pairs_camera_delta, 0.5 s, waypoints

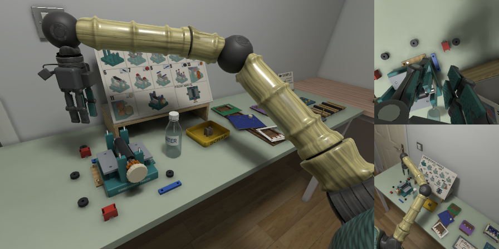R -318 -33 590, -4 87 49, 6 -49 87, 36. Base. Camera 458, 5 -87 -49

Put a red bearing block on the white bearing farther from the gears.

position x=-46 y=+72 z=+65 rotation rx=+1.5 ry=-31.9 rz=-17.5 | base forward=+0 left=+0 turn_left=+0.0
